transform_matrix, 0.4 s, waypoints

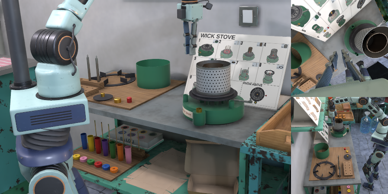R 578 235 1094, 0 0 -100, 21 -98 0, 18. Base. Camera -43 -1182 1408, 27 91 -31, 95 -30 -5
matrix: 0.978 0.210 -0.002 0.578 0.210 -0.978 0.003 0.235 -0.001 -0.003 -1.000 1.094; gripper: 0.018
base: 0.000 0.000 0.000

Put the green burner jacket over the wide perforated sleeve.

matrix: 0.996 0.091 -0.002 0.547 0.091 -0.996 0.002 0.371 -0.001 -0.002 -1.000 1.054
